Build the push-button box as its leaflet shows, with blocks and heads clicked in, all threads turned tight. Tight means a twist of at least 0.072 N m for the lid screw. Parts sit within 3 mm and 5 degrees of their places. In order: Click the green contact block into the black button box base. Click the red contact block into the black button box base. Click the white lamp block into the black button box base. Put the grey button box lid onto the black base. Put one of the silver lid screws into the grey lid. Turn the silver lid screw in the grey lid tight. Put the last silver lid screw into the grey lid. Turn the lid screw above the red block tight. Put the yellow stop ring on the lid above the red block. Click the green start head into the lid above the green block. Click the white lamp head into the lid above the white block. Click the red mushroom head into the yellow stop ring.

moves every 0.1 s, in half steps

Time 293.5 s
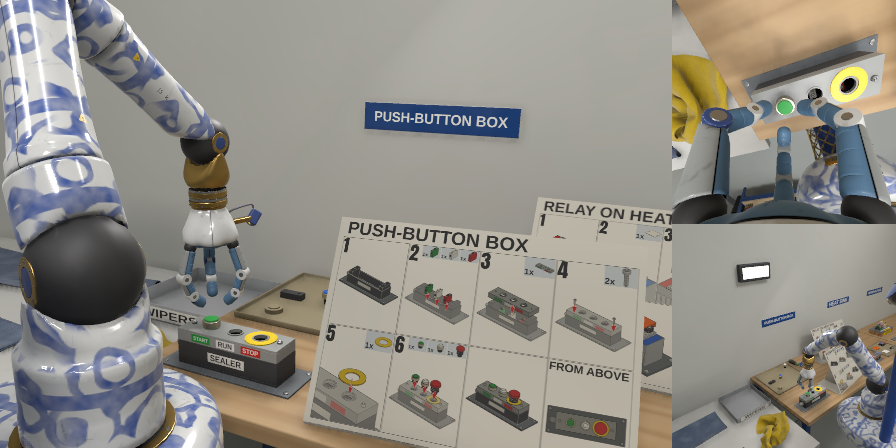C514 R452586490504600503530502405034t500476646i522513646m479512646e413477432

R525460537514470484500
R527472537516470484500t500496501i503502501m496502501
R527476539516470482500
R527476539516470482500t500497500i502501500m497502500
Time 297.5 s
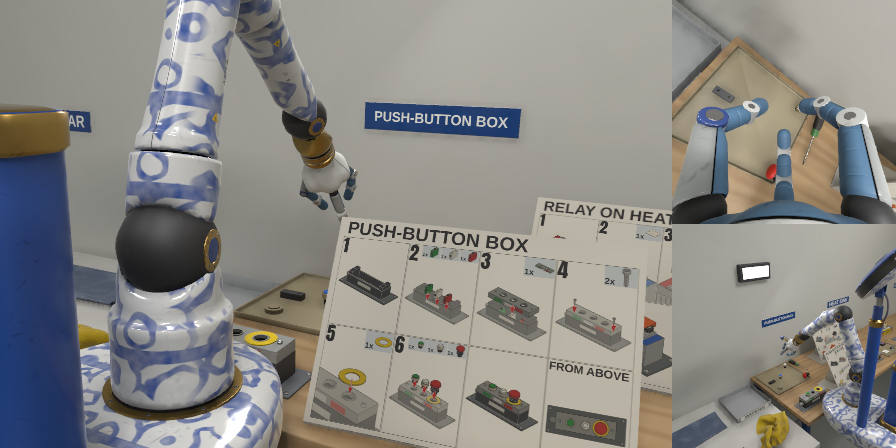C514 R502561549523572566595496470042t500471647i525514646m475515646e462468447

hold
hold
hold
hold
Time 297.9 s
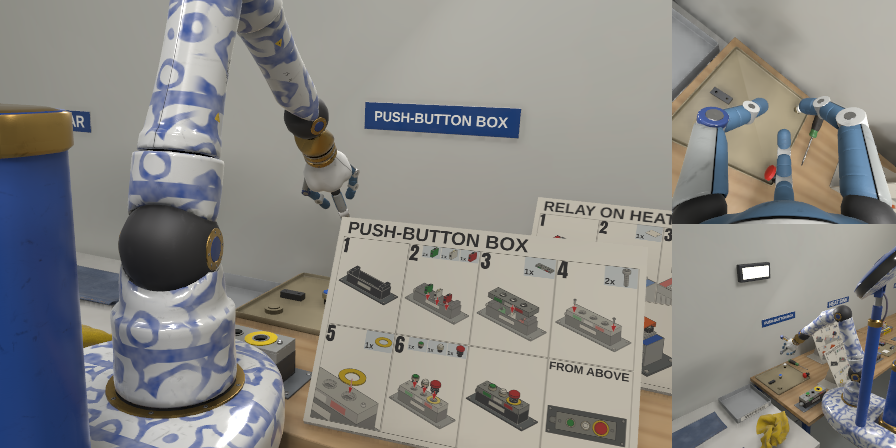C514 R502561549524572566595496470042t500471647i525514646m475515646e462468448

hold
hold
hold
hold
R507506505495494497500
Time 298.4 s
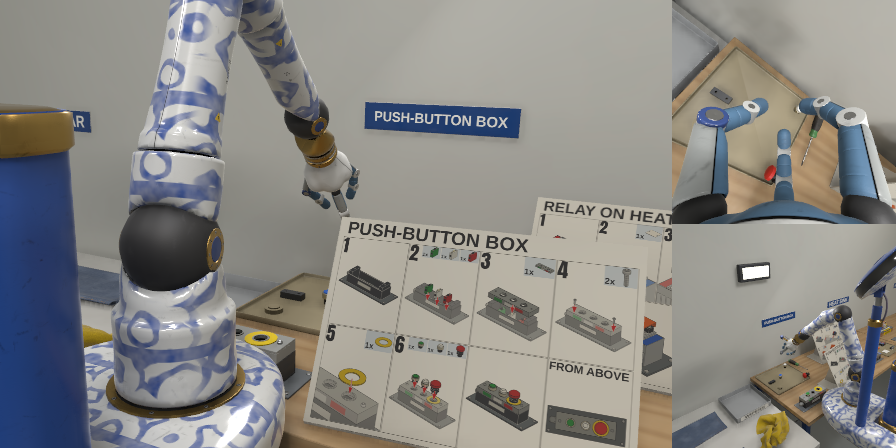C514 R502561549524572566595496470042t500471647i525514646m475515646e462468448

R525518513486484491500
R548536523474470483500e513526556
R567550527464454475500e516542580
R579558527455440470500e519556594
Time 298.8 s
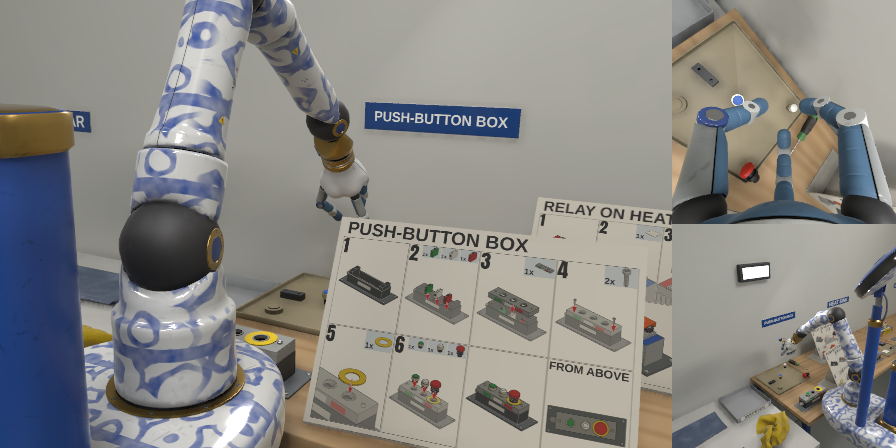C514 R510568553519580557598482492042t500471647i525514646m475515646e465473458

R583562518451430467500e520568598
R579558508451424467500e517576593
R564550501454426473500e512576581
R544538497461438479500e506564562
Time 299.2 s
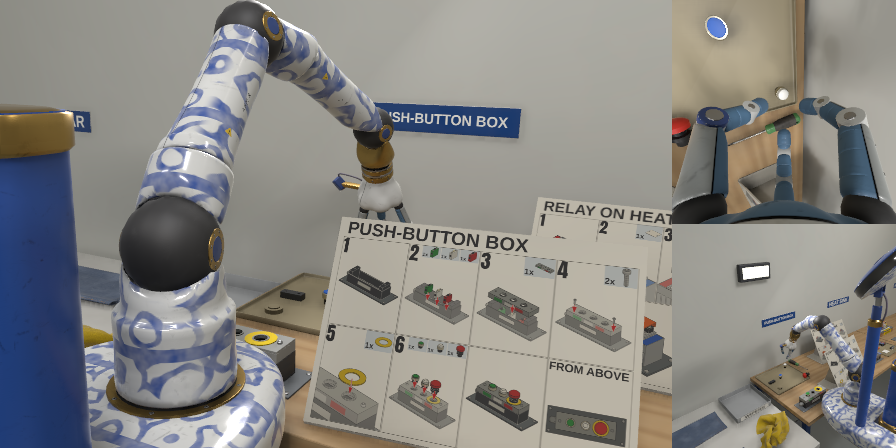C514 R526580555514593535581469550042t500471647i525514646m475515646e469488478

R527524494473456485500e502546540
R513512495486476491500e500524520
R504504497495492497500
hold
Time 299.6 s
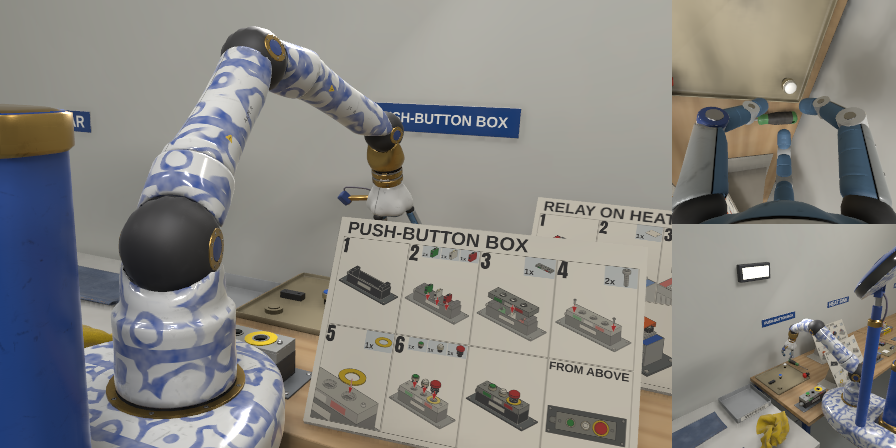C514 R530583554514596526566472570042t500471647i525514646m475515646e469495483

hold
R507516515495500503500
R516534527487500507500
R522550536482502510500
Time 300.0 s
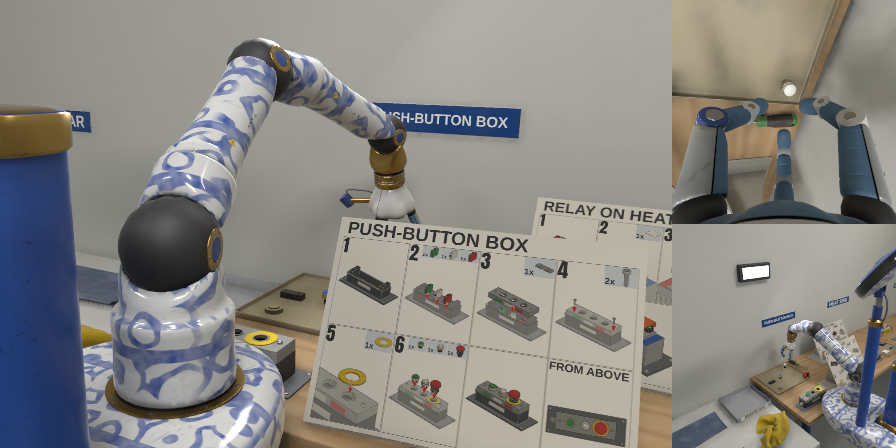C514 R531587557512597521566476571042t500471647i525514646m475515646e472501487

R522552538482502512500
R519548533484500509500
R518540527487500509500
R509522516493500506500
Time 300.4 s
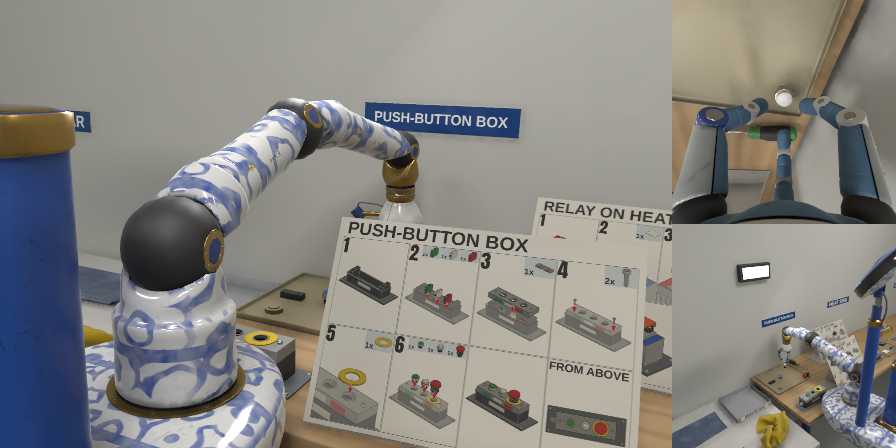C514 R535597564505600508568491573042t500471647i525514646m475515646e484522494

hold
hold
hold
hold
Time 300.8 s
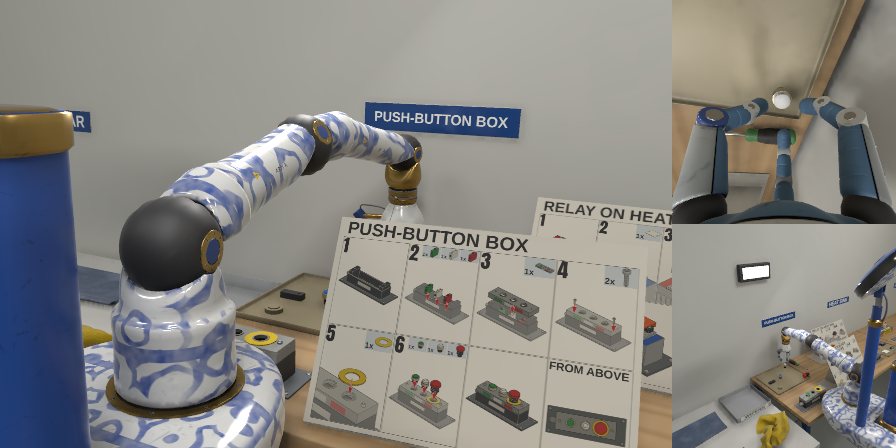C514 R535598564504600507568492573042t500471647i525514646m475515646e486526494

hold
hold
R500498502
hold
hold
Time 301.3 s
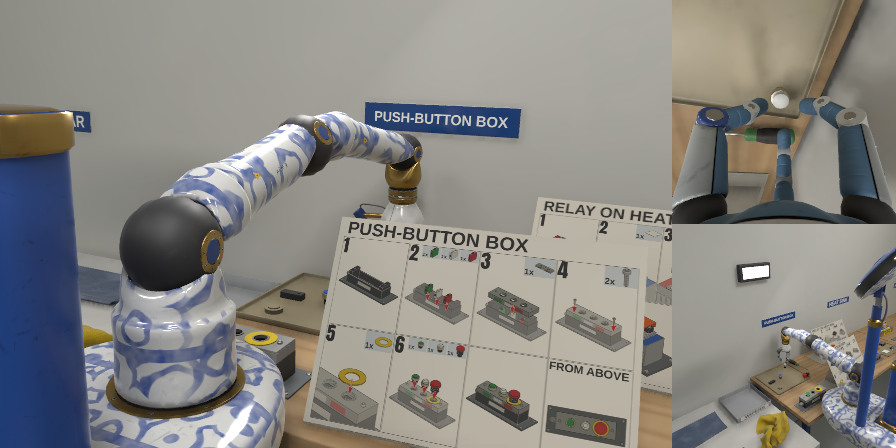C514 R535598565504600508568492573042t500471647i525514646m475515646e486526494

hold
R498520498
R495542497500498498500
R496552499
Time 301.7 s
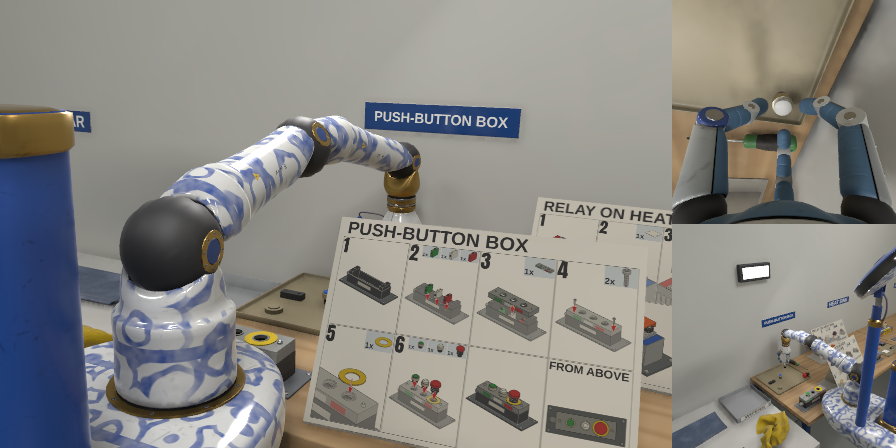C514 R535603564504600507567491573042t500471647i525514646m475515646e486527494

R498546500
R500528500
R500510500
hold
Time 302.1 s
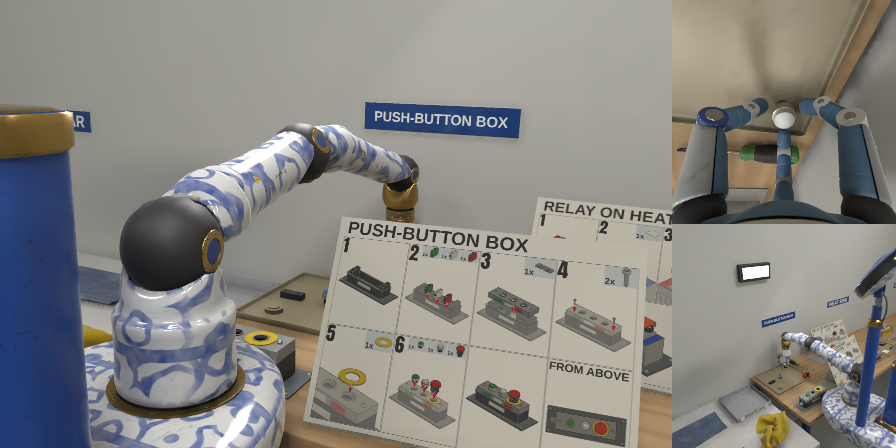C514 R535608564505600507567491573042t500471647i525514646m475515646e485529495

hold
Rt500503500i498499500m502499500
Rt500505500i496498500m504498500
hold
Rt500505500i496498500m504498500
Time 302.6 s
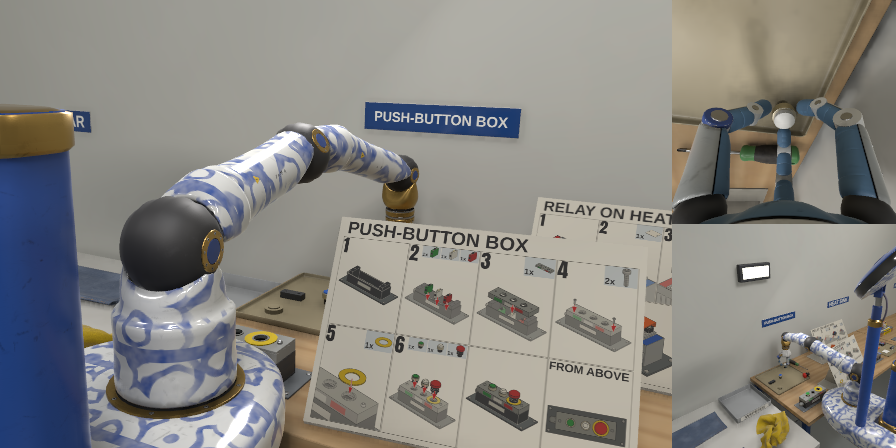C514 R535608564505600507567491573034t500476647i521512646m478513646e485529495

Rt500505500i496498500m504498500
Rt500505500i496498500m504498500
Rt500505500i496498500m504497500
Rt500501500i496498500m500499500
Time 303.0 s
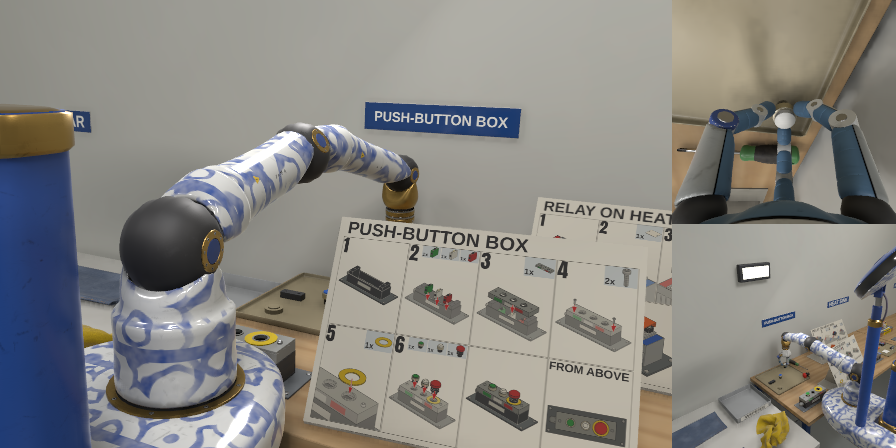C514 R535608564505600508567491573026t500480647i518511647m481511647e485529495

Rt500506497i492495496m508495496
Rt500519490i478487486m523486486
Rt500529482i466480473m535480473
Rt500531479i464479469m538479468
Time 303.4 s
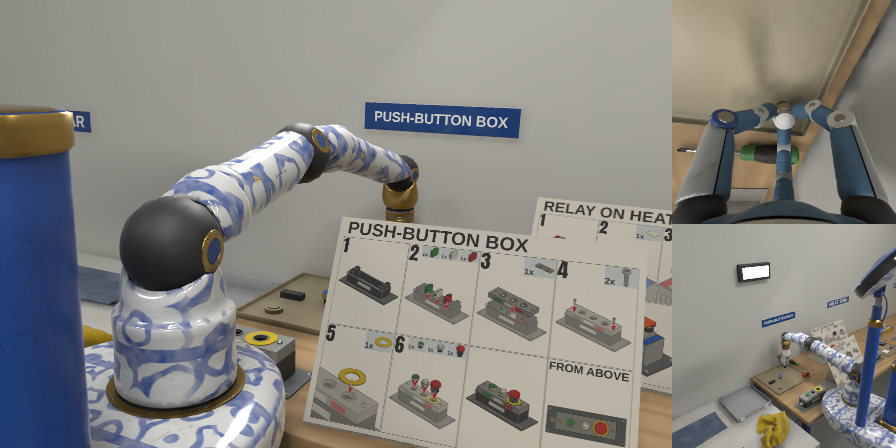C514 R535608564505600507567491573022t500482646i516509645m482510646e485529495

Rt500530480m537479469
Ri465480470
Rt500528482m536477470
Rm535476470
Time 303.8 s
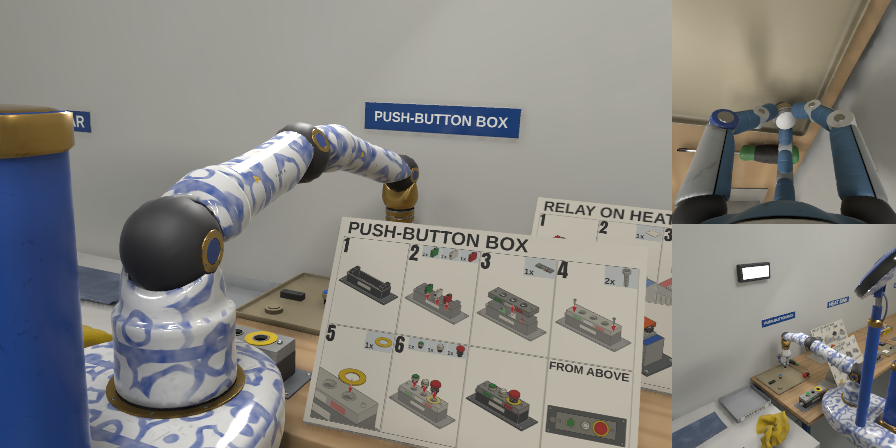C514 R535608564505600508567491573021t500483645i516509645m484512645e485529495

hold
hold
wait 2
R500502498
hold
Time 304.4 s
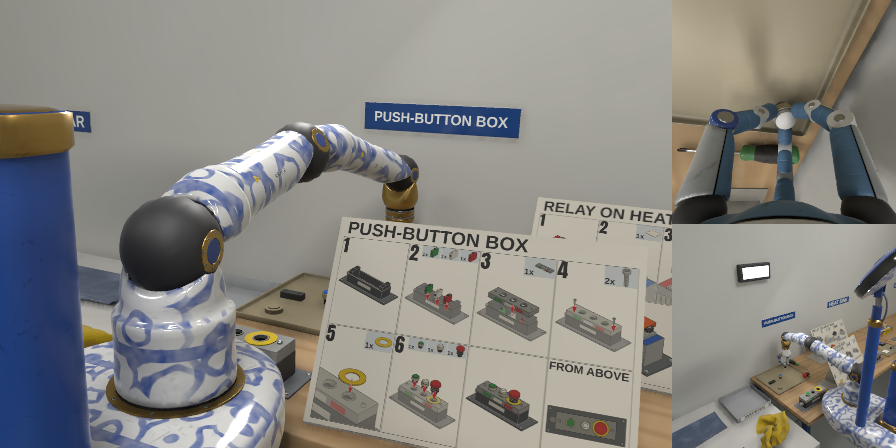C514 R535608564505600508567491573021t500483645i516509645m483511645e485529495

hold
hold
R500472498500502500500i465482471m535476469
R498442498500504502500
R493416495507510503500
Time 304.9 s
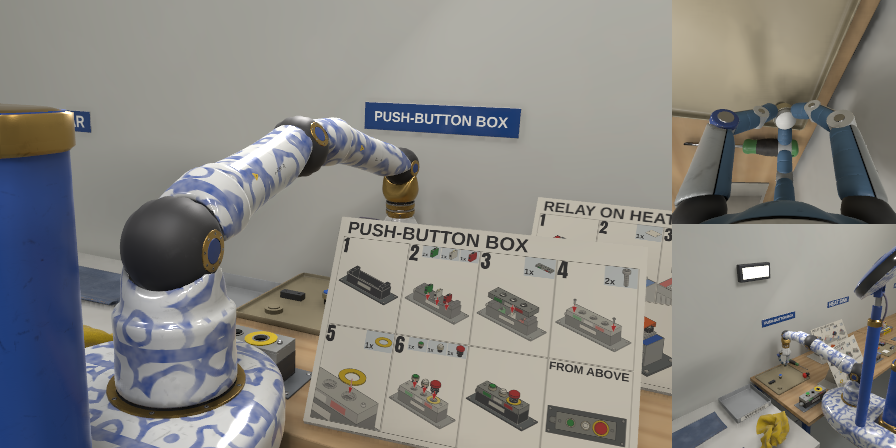C514 R535603564504600508568491573021t500483645i515509645m483511645e485526495

R488414490513518504500
R481428486519526504500
R478450482522530506500e454416475
R478464482522530506500
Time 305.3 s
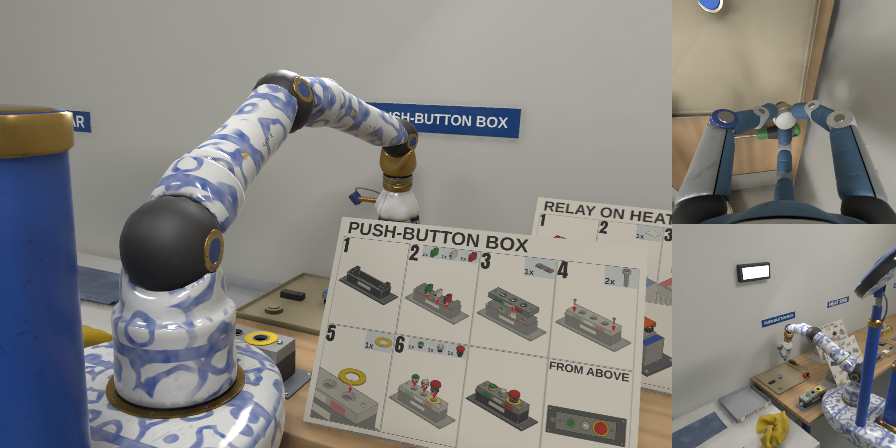C514 R531588562503598520580485558021t500483645i515509645m483511645e477508490

R478468484522530506500
R478466484522530506500
R478466484522530506500
R478466484522530506500
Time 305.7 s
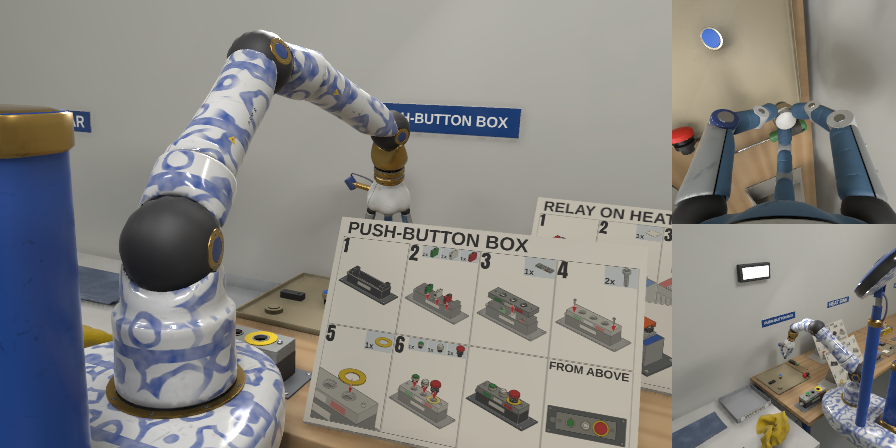C514 R527581559505594535591481537021t500483645i515509645m483511645e470494482

R476468484522530506500
R476468482522532506500
R476466482522532506500i465482471m535475469
R476466484522530506500
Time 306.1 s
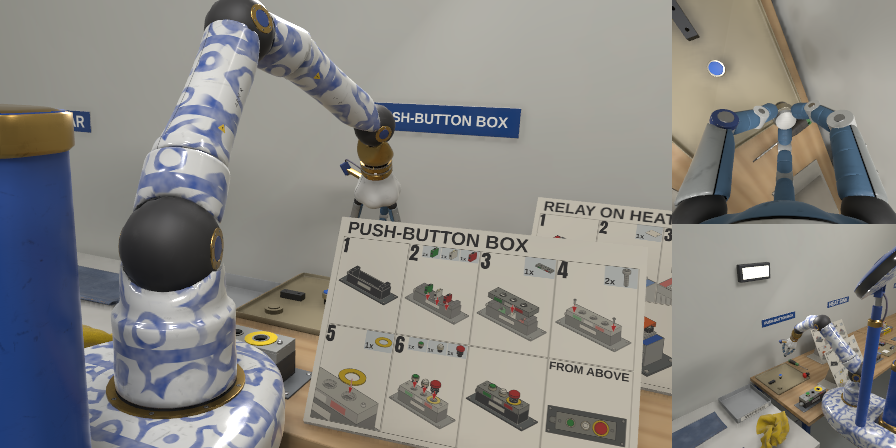C514 R522574556511587548598481512021t500483645i515509645m483511645e465484473

R478468484522530506500
R476468484524530505500
R476466484524530505500
R477466486522530506500
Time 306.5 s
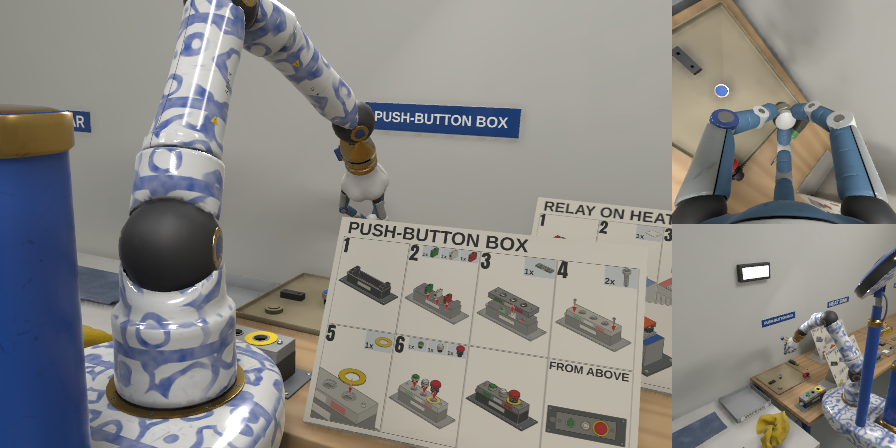C514 R518567553519579558598485487021t500483645i515509645m482510645e461476463

R477468486522530506500
R479474488519526504500
R485480489513520504500
R493490495507510503500
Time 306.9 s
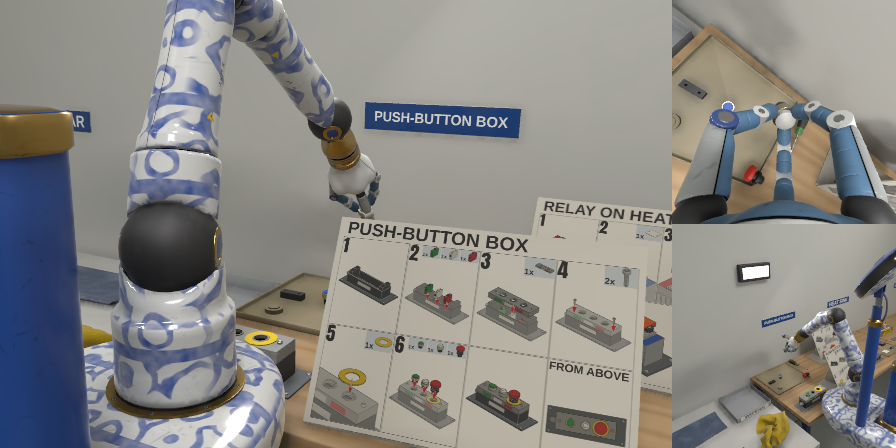C514 R514562550528572564594492467021t500483645i514509645m482510645e459471454

hold
R502500500
hold
B499500501
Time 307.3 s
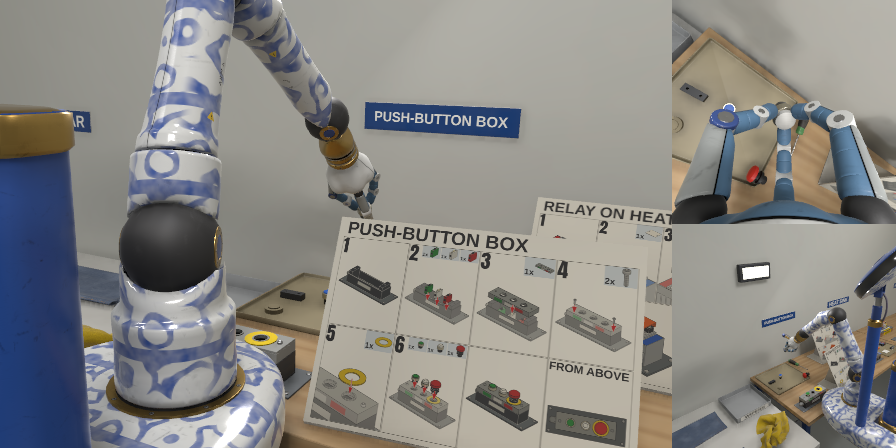C514 R513561550529571564594493466021t500483645i514509645m482510645e459470454

B491500504
B477499511
B461498519
B450497525
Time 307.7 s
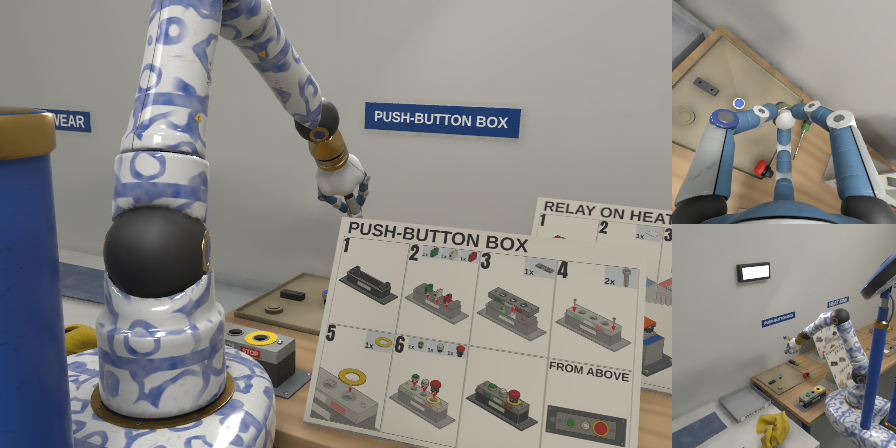C514 R506562544527571565595493469021t500483645i514509645m482510645e454471446

B444497528
B445497528
B451497524
B463498518
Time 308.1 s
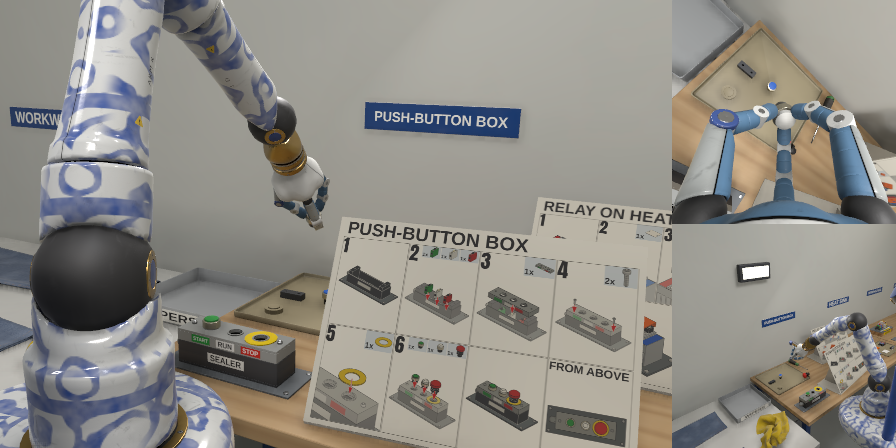C514 R487561526522571567597492477021t500483645i514509645m482510645e444470425

B479499511
hold
hold
hold
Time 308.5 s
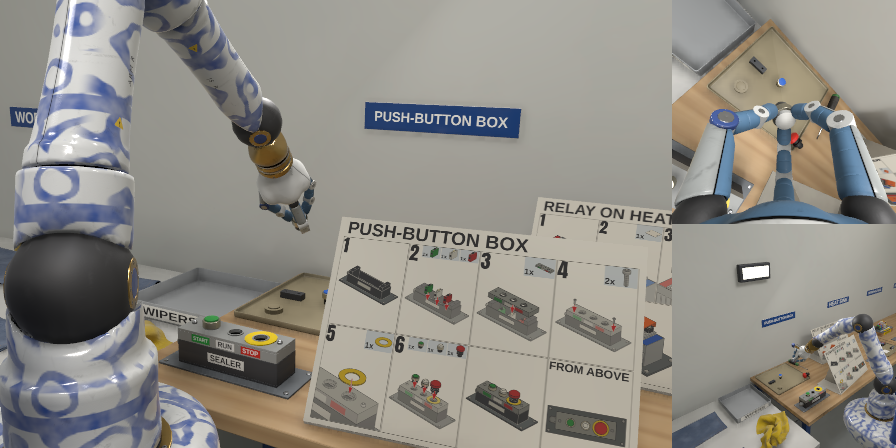C514 R484561522520571567597492479021t500483645i514509645m482510645e441470420

hold
hold
hold
hold
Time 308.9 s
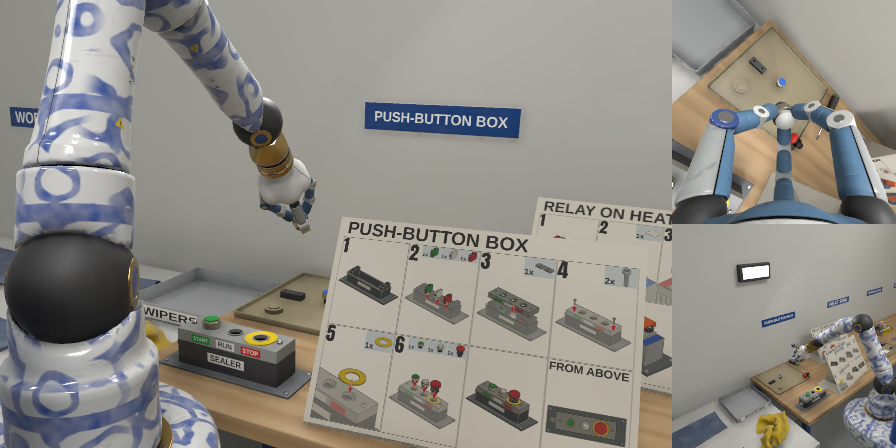C514 R484561522520571567597493479021t500483645i514509645m482510645e441470420

hold
R496502500498500500500
R492504501496502500500
R486504499496502502500t499528483i466482472m536476468
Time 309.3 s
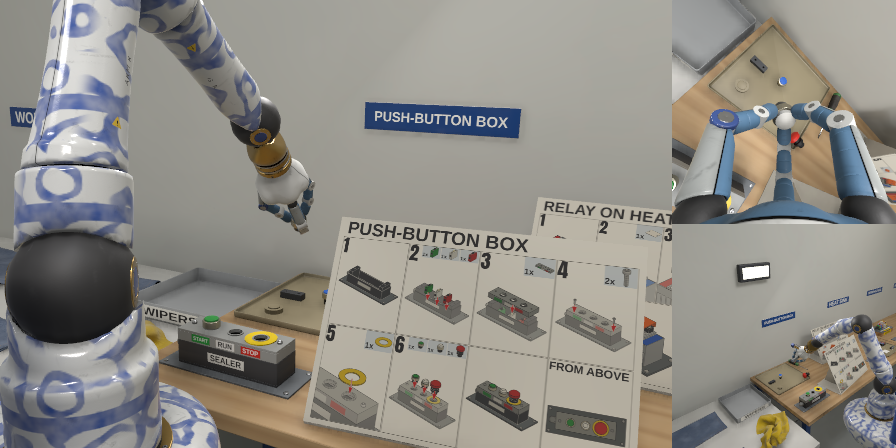C514 R482562522521572566597492478021t500483645i514509645m482510645e440471421

R482506497494504502500e480504505
R478510496492506503500e475506508
R472514496488508503500e467508510
R469516494486510503500e463510511
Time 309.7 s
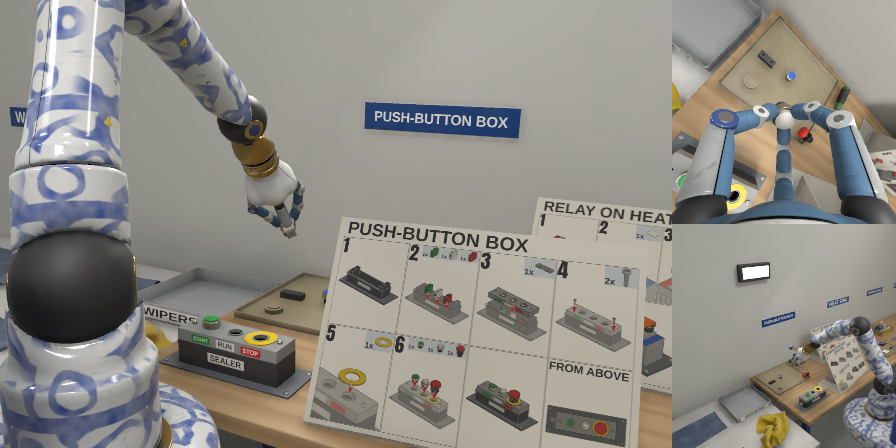C514 R477564521521577560596493474021t500483645i514509645m482510645e434472422

R467516488484514505500e461510509
R463520483482518505500e461510509
R458524479480522507500e465510509
R460528473479528510500e473510508
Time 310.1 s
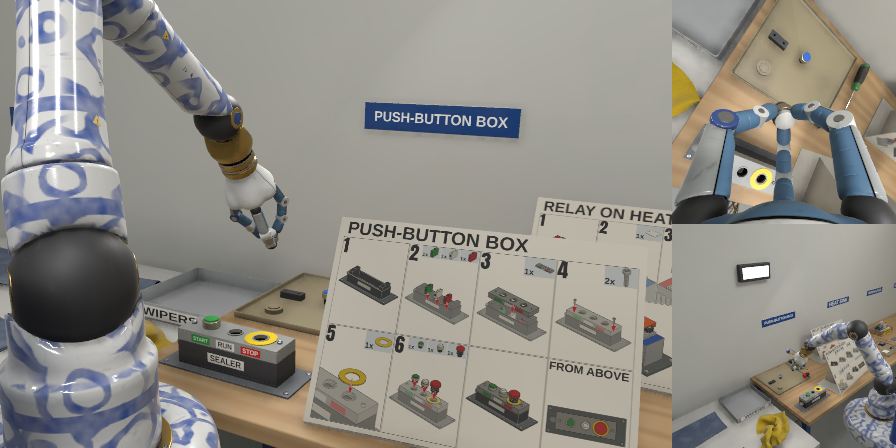C514 R469569517525585546592493462021t500483645i514509645m482510645e427474424

R461530463477538514500t499529482i467482473m537477467e484508507
R462532451473548516500e497506508
R465534436472558522500e511504511
R474536420470572528500t499528482e531498510
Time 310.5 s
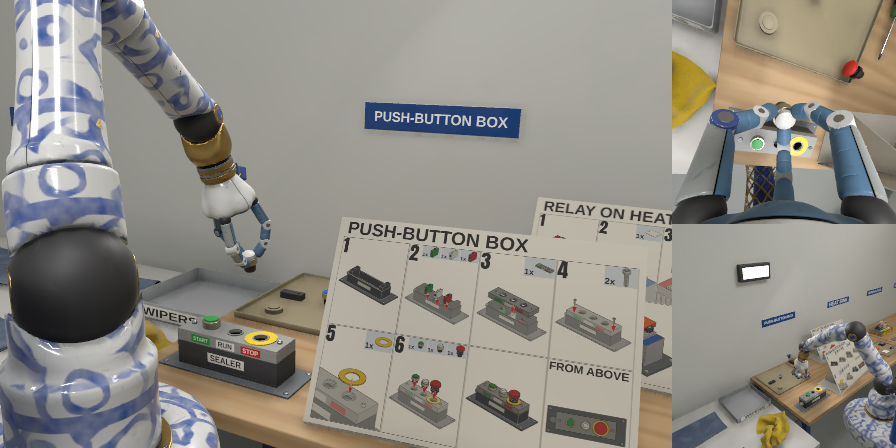C514 R462576505525595520574495433021t500483645i514509645m482510645e425475425

R487532411474578532500t499528482e548494504
R502522416480572532500t499529482e556490496
R509512431486558529500t499529482e553488490
R510504447492544523500t499529482e543490489
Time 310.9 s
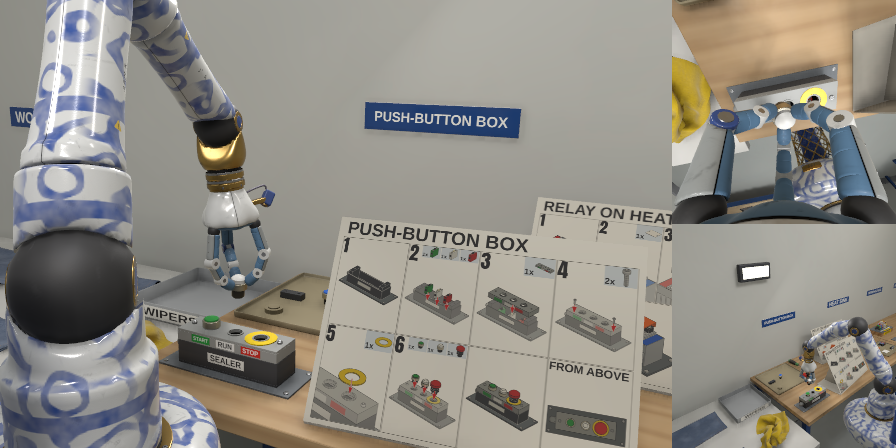C514 R462581488509600499536495407021t500483645i514509645m482510645e435473425

R511502463495532516500t499528482e533492488
R508500475497520512500t499528482
R505498488498510506500t499529482
Rt499529482i467482474
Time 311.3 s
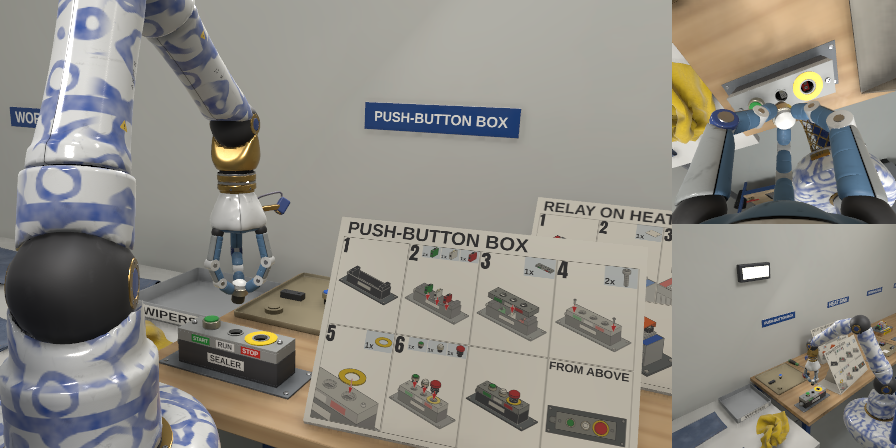C514 R463581484502600496524496403021t500483645i514509645m482510645e440472423

R500500500t499529482
Rt499528482
Rt499528482
R500508500t499529482
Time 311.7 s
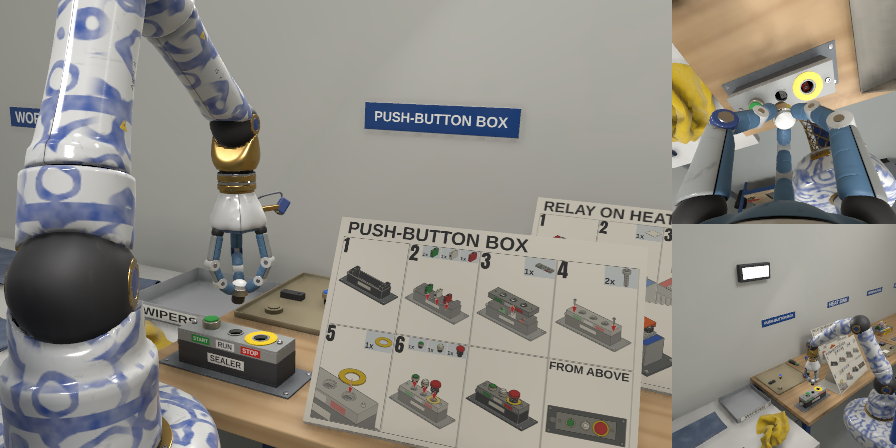C514 R463581484502600496524496403021t500483645i515509645m482510645e440472423

R500526500t499529482i468482474
R500540500t499529482
R500544500500500502500t499529482m537477466
R500534500t498529482
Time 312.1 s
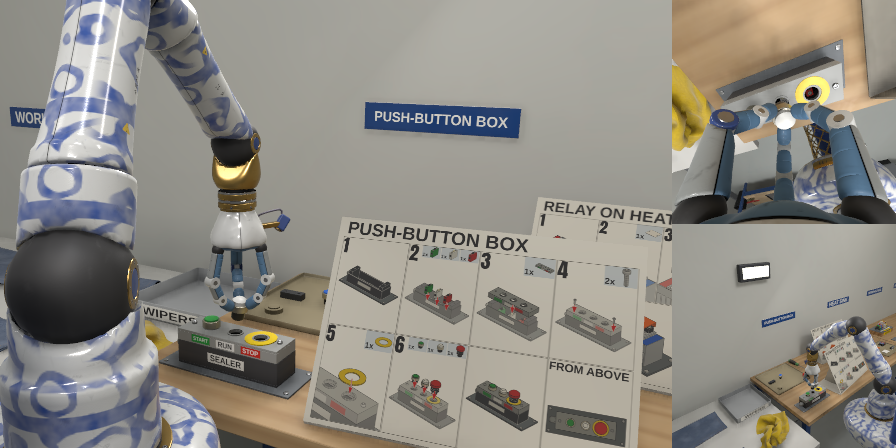C514 R463589484502600496524496403021t500483645i515509645m483510645e440474427

Rt498529482
Rt498529482
Rt498529482
R500500500t498529482
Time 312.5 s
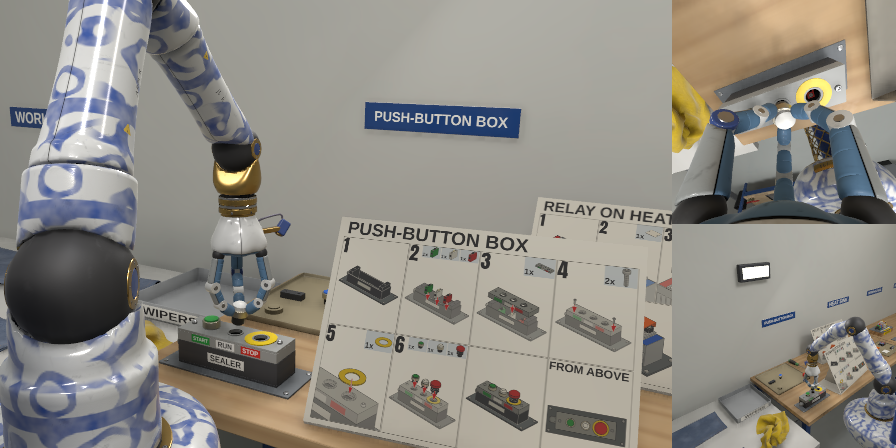C514 R463590484502600496524496403021t500483645i515509645m483510645e440475428

R500502500500500496500t498529482
R498506500499500492500t498529482
R496508498499500490500t498529482
R496508496499500492500t498529482
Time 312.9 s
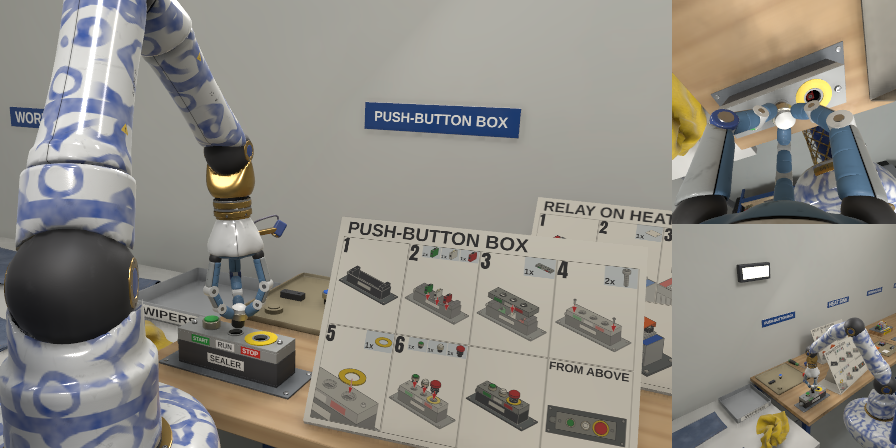C514 R462591484507600496524494403021t500483645i515509645m483510645e438475429

R496508496t498529482
R496508496500500498500t498529482
R496508496t498529482i468482475
R496508496t498529482
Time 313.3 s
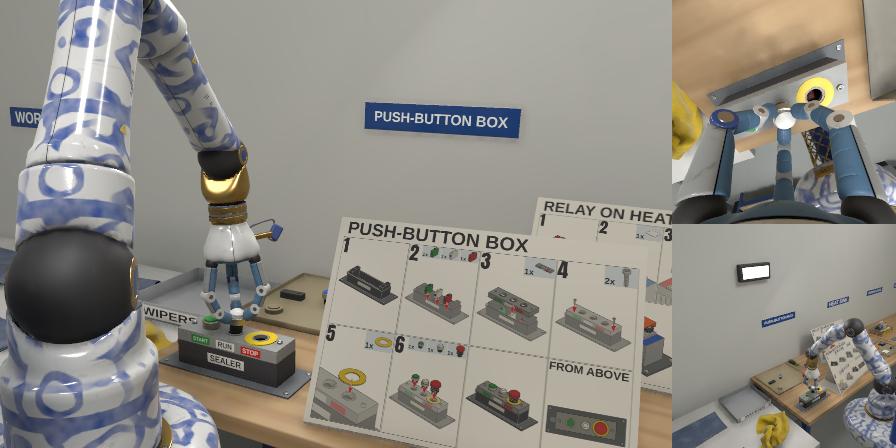C514 R462593483508600496524494403021t500483645i515509645m483510645e437475429

R496508496t498529482
R496508496t498529482
R496508496t498529482m537476466
R498498502t498528482i467483475
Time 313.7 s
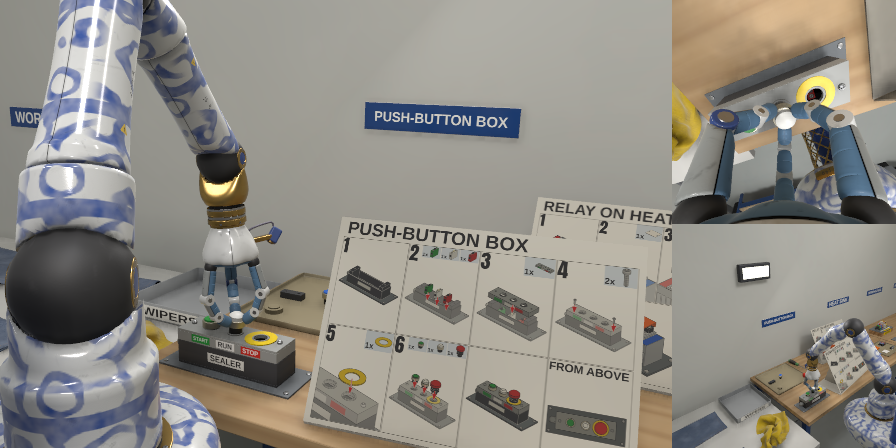C514 R462594482508600496524494403021t500483645i515509645m483511645e437476429

Rt498529482
R500500500t498529482m536476467
Rt498529482
R500500500t498529482
Rt498529482i468483475
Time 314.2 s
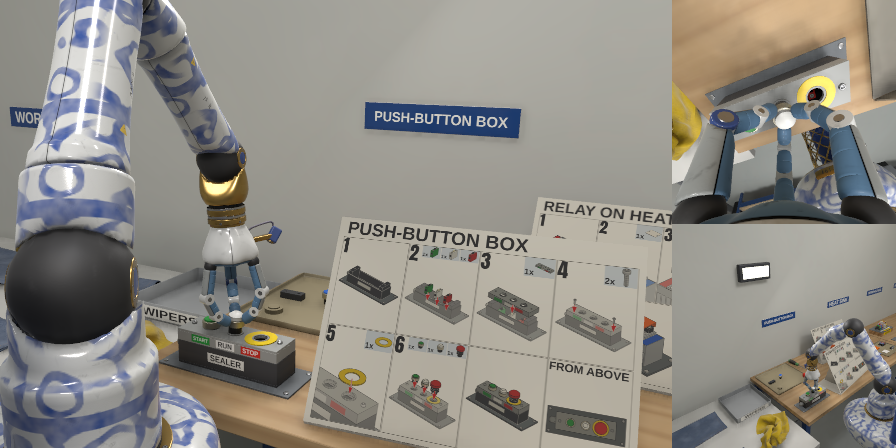C514 R461594483508600496524494403021t500483645i515509645m483510645e437476429

R500502500t498529482
R500506500t498529482
R500510500t498529482
R498512500t498528482
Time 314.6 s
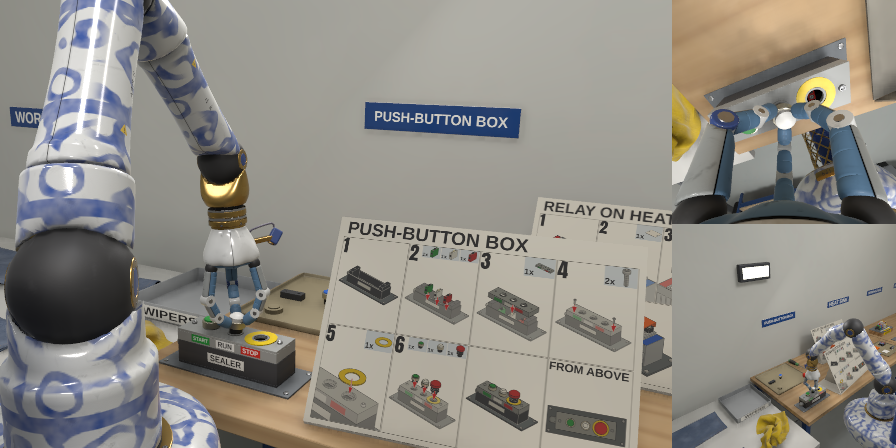C514 R462594482508600496524494403021t500483645i515509645m483511645e437476430

R498512500t498528482m536476468
Rt498528482
R498510502498500502500t498528482
Rt498528483
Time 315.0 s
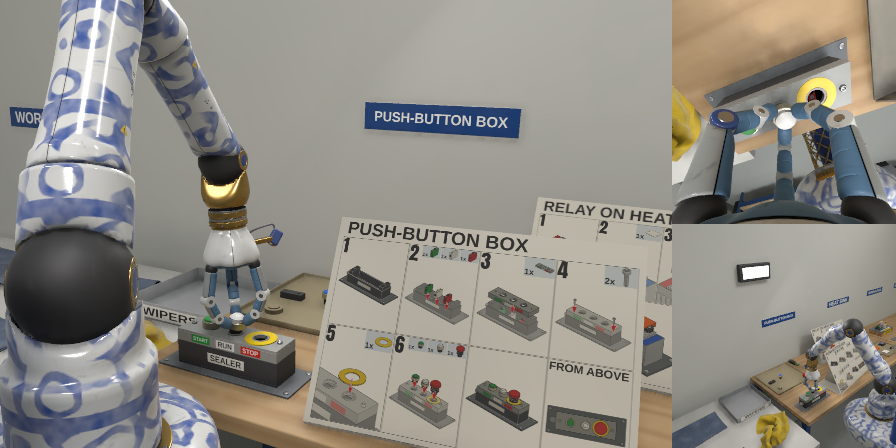C514 R462595482508600495524494403021t500483645i515509645m483511645e437476430

Rt498528483
R500500502t498528483
Rt498528483
Rt498528482m536476467
Rt498528482
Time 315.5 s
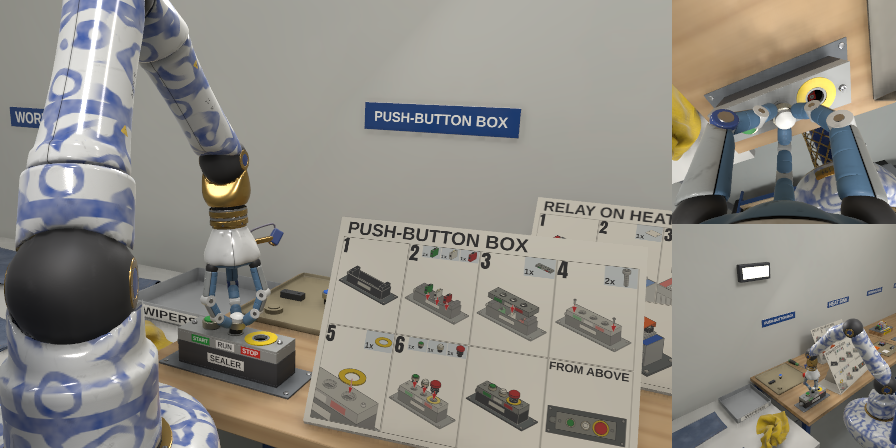C514 R462594483507600495524493403021t500483645i515509645m483511645e437476430

R500500500t498528482
Rt498528483i468484476m535476468
Rt498529482m536476467
Rt498529482
R500500500t498529482
Rt498528483m535476468
Rt498528483
Rt498529482
Rt499525485i472486480m532479473
Rt499511495i487494494m515489492
Rt500499500i500500501m500500501
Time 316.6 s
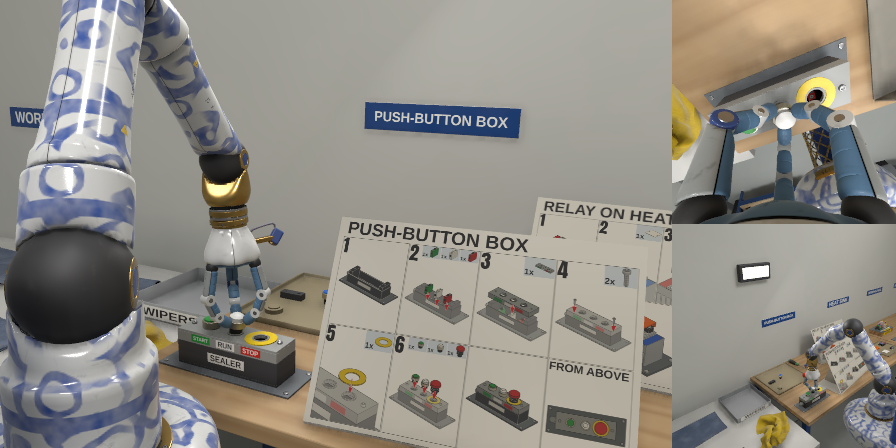C514 R462594482507600495524494403022t500482645i516509645m483511646e437476430

Rt500499500i501500500m499500500
Rt500499500i501501500m499500500
Rt500499499i501501499m499500499
Rt500496500i504503500m497502500
